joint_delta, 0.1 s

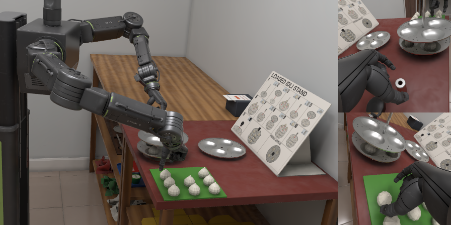R joints 92 66 -111 78 136 -60 -64, 505 -345 60, -18 10 -98, 48 88 1, 37, tips 13 5 104, 13 73 105, 5 37 62, -8 34 55, -18 33 50. L joints 103 45 -128 120 54 -18 78, 442 48 63, -23 -41 -88, -87 49 0, 36, tips 12 -6 104, 13 -72 105, 6 -36 62, -8 -34 55, -18 -33 50. Torso joints 717. Base. Camera 463 -1672 703, 2 94 -33, 100 1 9

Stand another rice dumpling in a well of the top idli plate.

R464490505479511515470492t500506500i500495500m500500500l500500500 L500500500500501500500494t500495500i500506500m500500500r500500500l500500500 B500500500
